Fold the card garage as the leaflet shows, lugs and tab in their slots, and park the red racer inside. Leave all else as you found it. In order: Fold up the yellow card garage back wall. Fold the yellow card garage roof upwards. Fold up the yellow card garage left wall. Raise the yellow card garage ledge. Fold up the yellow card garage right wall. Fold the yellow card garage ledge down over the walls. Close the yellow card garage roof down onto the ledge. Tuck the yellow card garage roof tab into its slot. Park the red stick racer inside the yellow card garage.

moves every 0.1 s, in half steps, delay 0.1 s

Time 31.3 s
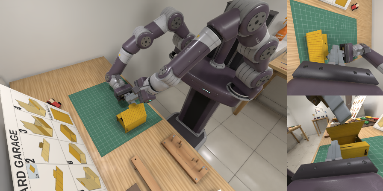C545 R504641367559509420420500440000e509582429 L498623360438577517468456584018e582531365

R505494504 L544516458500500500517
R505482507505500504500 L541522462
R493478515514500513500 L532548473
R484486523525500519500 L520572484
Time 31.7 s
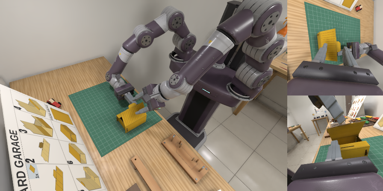C545 R504639368559512420420500441000e510577430 L506627352438576517468455584050e584532360

R474494523530500523500 L504564499
R473498517530498523500 L493538515
R471500511530498523500 L491526518
R470502502532498522500 L495522513
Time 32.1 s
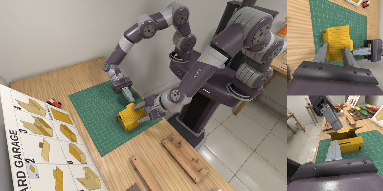C545 R498638372555538426420500440000e512567432 L506639352438577517468455584050e579539359

R470502489530500523500 L499514506500500500500
R475502481526500521500 L501506502
R485502486517500515500 L503502501
R494500495
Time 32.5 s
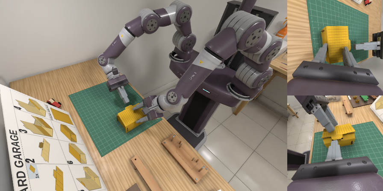C545 R492639370548559436420500440000e514562428 L505641353438577518468455584050e578540359

R499498498504500502500
hold
hold
hold
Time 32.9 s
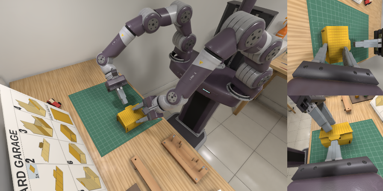C545 R492639369547562437420501440000e514561428 L505641353438577517468455584050e578540359

hold
hold
R504498502
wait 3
R514498488498498501500 L503496501
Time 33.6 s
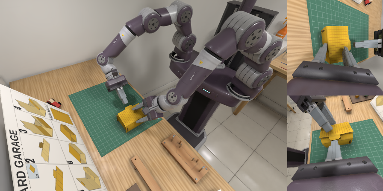C545 R492639370547562437420501440000e514561428 L505641353438577517468455584050e578540359

R523498477497498499500
R523496477490498492500 L502496499
R516496484480500485500
R510496490474500479500
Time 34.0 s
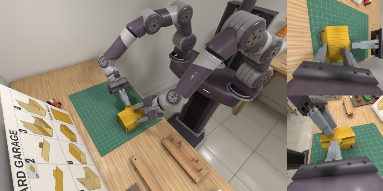C545 R495639365551555434421500439000e514564426 L505641353438577517468455584050e578540359

R509498492472500478500
R507496493471500479500
R507496493471500479500
R508498494471500479500
